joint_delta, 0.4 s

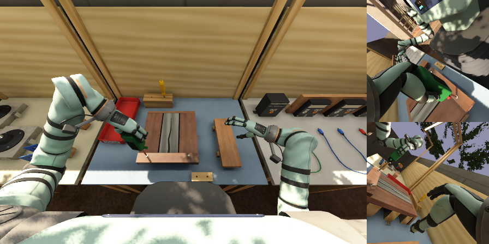R joints -4 14 19 125 113 -94 -25, 358 -209 1019, 34 54 -77, 41 65 64, 75, tips 13 -4 104, 18 83 105, 3 83 105. L joints 28 41 -7 133 143 -132 19, 287 168 1079, -2 0 -100, 17 98 0, 36, tips 13 -14 105, 17 -62 105, 3 -63 105. Torso joints 335. Base. Head 0 52. Camera 89 0 1455, 58 0 -81, 0 -100 0

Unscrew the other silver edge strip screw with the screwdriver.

R501500499499499500500501t500500500i500500500m500500500 L492497497497492497493485t503468489i500521493m500512496 E501499
